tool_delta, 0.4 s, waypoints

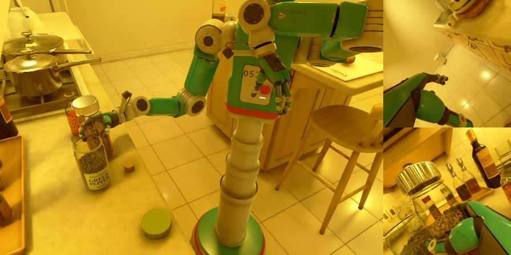R -232 374 485, -2 3 -100, -100 -5 1, 40, tips 12 1 82, 13 53 82, 0 49 84, -9 52 80, -19 55 72. L 157 255 444, 0 100 0, -55 0 84, 63, tips 10 8 81, 16 -69 82, 4 -70 83, -7 -27 44, -15 -25 40. Camera 463, 1 59 81, 100 -2 0

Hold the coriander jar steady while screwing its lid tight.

R529428490523502499486t497537493i500482497m504476489r501493499l500497501 L503500500t500500500i500500500m499500500l500500501
